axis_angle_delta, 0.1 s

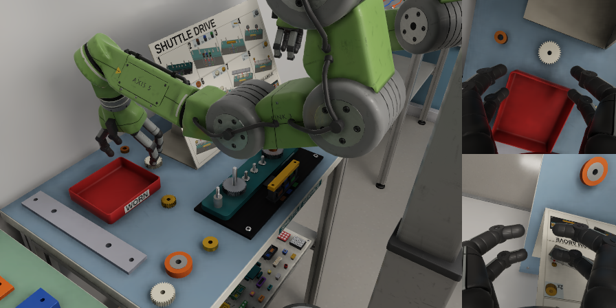R 408 -380 1011, 1 0 -100, -26 96 -1, 32, tips 18 -24 131, 18 24 131, -18 24 131, -18 -24 131. L 498 142 947, 7 -25 -97, -95 -30 1, 83, tips 18 49 147, 18 -50 147, -18 -52 147, -18 51 147. Base. Camera -126 681 1530, 45 -67 -59, -82 -57 2

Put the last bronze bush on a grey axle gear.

right position: 0.0 0.0 0.0; rotation: 0.64 0.77 0.00 0.1; gripper: 3.1; thumb: 0.0 0.1 0.0; index: 0.0 -0.1 0.0; middle: 0.0 0.0 0.0; ring: 0.0 0.0 0.0
left position: 1.2 -0.3 -0.4; rotation: 0.18 -0.02 0.98 4.1; gripper: 7.4; thumb: 0.0 -0.6 -0.2; index: 0.0 0.5 0.0; middle: 0.0 0.5 0.0; ring: 0.0 -0.5 0.0
base: 0.0 0.0 0.0
